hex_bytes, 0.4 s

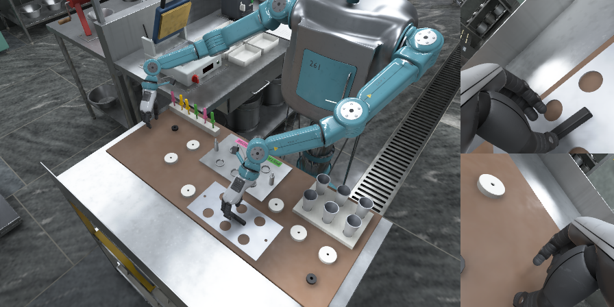R -348 882 1015, 0 100 0, -31 0 -95, 27, tips 15 18 124, 15 76 125, 6 44 74. L -9 878 574, 0 100 0, 61 0 80, 28, tips 15 -25 124, 21 -68 125, 4 -69 125. Base. Camera 1798, -2 73 68, 100 2 0

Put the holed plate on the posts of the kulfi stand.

8D17B68028017FF738B638008008008008008008008008008037FD89A800800800CA87FF7C17F9800834800800834800800800800
